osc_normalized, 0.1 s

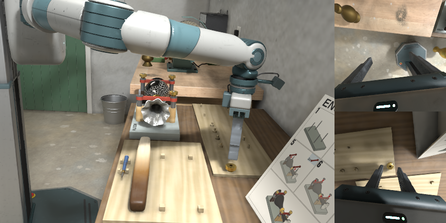R 575 -618 873, 0 0 -100, -49 -87 0, 49. L 380 330 1078, 0 0 -100, 0 -100 0, 128. Base. Camera 180 -1302 1237, 27 91 -33, 96 -26 5

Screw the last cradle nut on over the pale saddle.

[-0.006, -0.004, -0.052, 0.000, 0.000, 0.000, 0.36, 0.000, 0.000, 0.000, 0.000, 0.000, 0.000, -1.00, 0.000, 0.000, 0.000]
